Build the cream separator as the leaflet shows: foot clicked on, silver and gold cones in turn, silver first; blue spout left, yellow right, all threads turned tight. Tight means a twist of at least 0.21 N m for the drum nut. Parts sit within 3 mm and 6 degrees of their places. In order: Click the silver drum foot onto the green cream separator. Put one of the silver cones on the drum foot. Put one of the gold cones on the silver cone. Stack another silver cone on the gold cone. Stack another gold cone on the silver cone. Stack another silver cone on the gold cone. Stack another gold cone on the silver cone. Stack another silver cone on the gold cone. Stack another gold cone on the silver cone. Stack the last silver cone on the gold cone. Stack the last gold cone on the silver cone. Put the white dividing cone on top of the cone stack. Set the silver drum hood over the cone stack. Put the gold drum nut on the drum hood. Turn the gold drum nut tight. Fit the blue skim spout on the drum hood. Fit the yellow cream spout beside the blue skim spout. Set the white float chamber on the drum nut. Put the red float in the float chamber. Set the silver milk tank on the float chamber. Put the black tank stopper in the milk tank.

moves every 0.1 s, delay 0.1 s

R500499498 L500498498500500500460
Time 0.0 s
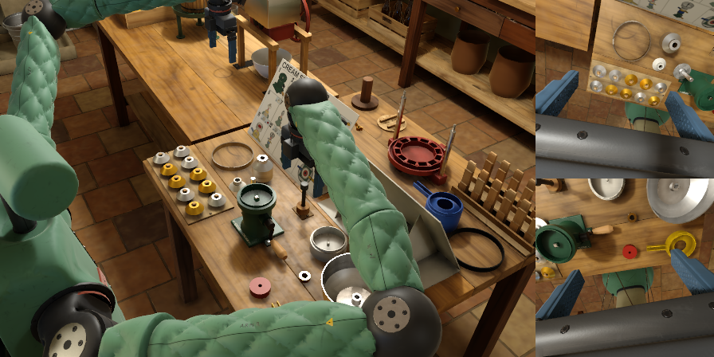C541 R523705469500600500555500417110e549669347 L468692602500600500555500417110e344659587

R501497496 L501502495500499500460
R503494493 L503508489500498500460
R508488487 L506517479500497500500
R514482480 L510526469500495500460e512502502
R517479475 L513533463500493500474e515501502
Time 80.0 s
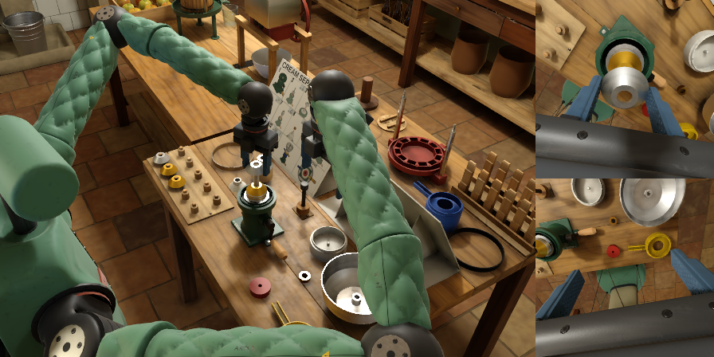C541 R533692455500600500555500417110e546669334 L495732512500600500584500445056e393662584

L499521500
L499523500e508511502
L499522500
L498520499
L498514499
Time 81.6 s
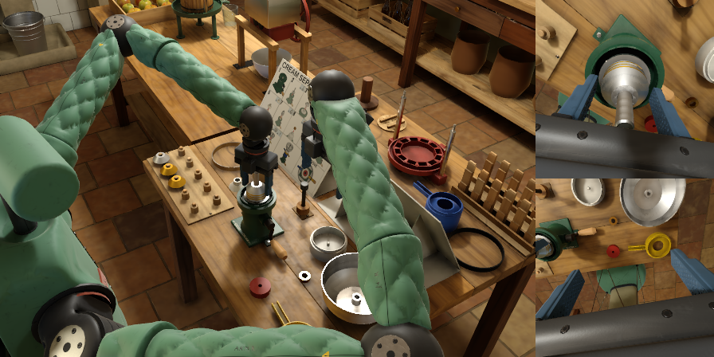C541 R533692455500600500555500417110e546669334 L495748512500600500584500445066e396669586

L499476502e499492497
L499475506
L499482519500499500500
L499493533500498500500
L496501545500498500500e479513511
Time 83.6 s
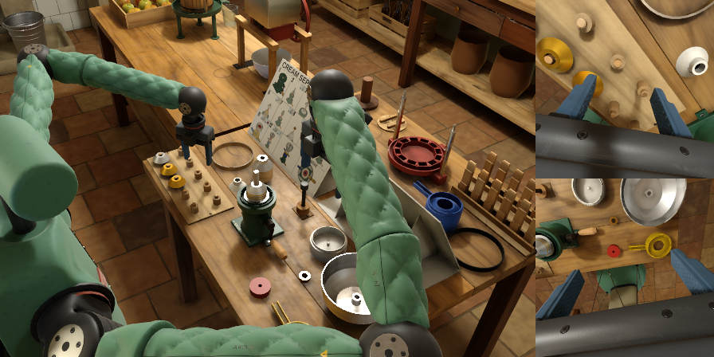C541 R533692455500600500555500417110e546669334 L445766563500600499592499461069e323699596

L466511488
L478506491
L490501495
hold
hold
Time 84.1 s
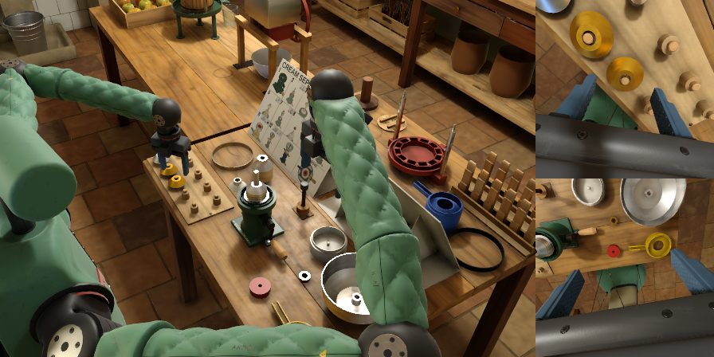C541 R533692455500600500555500417110e546669334 L429771559501600500593500464069e308707592

L500499499
hold
hold
L500498498
L501498498
hold
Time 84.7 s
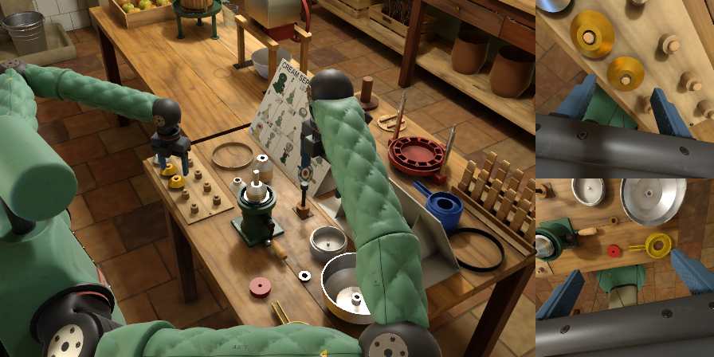C541 R533692455500600500555500417110e546669334 L429772558500600500593500464069e308707592

hold
hold
L499502498
L499507498
L500515499
L500520499
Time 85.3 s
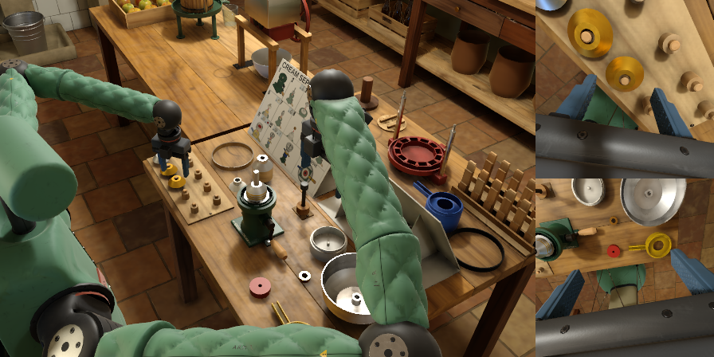C541 R533692455500600500555500417110e546669334 L429773558500600500593500464069e308708592

L500519499500499500500
L499515499
L500509499500500500500
L500504498
L500500498
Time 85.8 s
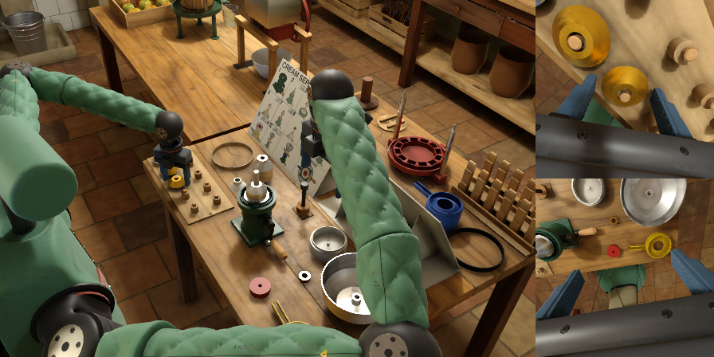C541 R533692455500600500555500417110e546669334 L429783558500600500593500464069e309709593

L499499499
hold
L500498499500500500481
hold
hold
